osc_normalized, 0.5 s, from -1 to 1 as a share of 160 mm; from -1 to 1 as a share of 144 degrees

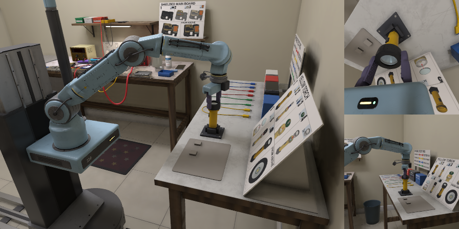R 689 202 138, 0 1 -100, 40 92 1, 52. Base. Camera 849 -721 533, -33 84 -44, 94 35 -4

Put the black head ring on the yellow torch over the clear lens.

[0.085, -0.117, -0.003, -0.001, 0.001, -0.383, -0.20, 0.000, 0.000, 0.000]
